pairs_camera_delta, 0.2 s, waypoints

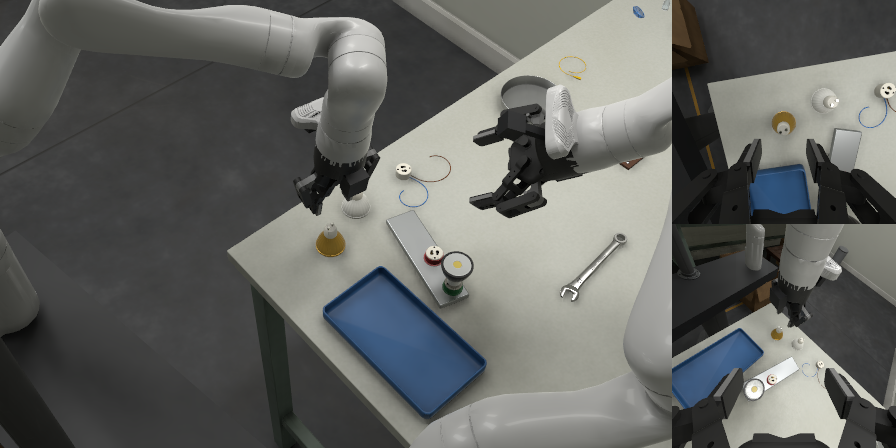R 196 -73 1061, -71 18 68, 12 -92 36, 85. L -6 -43 1220, -10 49 87, 85 -41 33, 50. Camera 1073, 0 -61 -79

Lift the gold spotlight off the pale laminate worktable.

R: position x=-1 y=-17 z=+11 rotation rx=+0.0 ry=-1.5 rz=+8.7 grip=+1 | L: position x=+0 y=+15 z=+16 rotation rx=+1.0 ry=-3.6 rz=-4.8
